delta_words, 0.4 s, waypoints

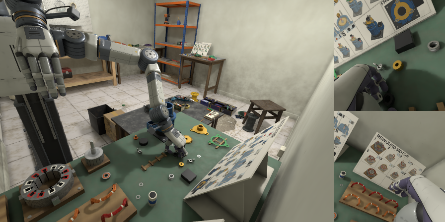R -282 150 389, 1 100 0, 59 0 -81, 96, tips 15 -12 123, 21 106 124, 4 106 125, -13 107 122, -28 104 102. L 74 542 549, 0 100 0, -90 0 44, 19, tips 17 -23 106, 17 -70 107, 6 -44 74, -10 -40 66, -22 -39 60. Base. Camera 537, 3 48 88, 100 -6 0

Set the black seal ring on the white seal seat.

R right 0r500500500 L down 1 tipaway 0 close 6t500496500i500504501m500500500r500500500l500500500 B500500500
